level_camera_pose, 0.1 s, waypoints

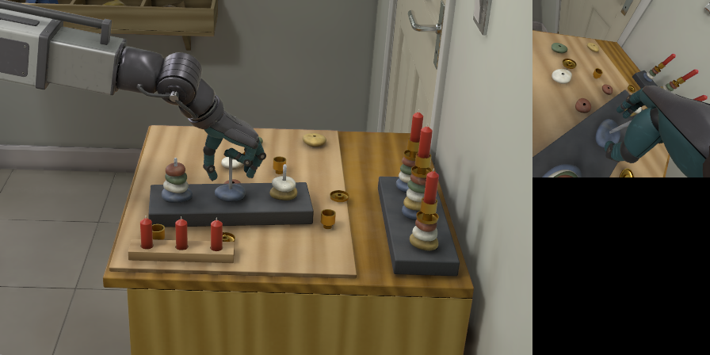R -43 772 1440, -5 100 2, 93 4 38, 54, tips 16 12 122, 24 82 123, 6 80 123, -8 29 64, -18 31 56. Base. Camera 1667, 1 48 88, 100 -3 0
R489693610495600502593504538054t500500500i500500500m500500500r500500500l500500500 B500500500

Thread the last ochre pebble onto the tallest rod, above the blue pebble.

R497685620496600501593503538066t500495500i500506500m500507500r499501506l500499509
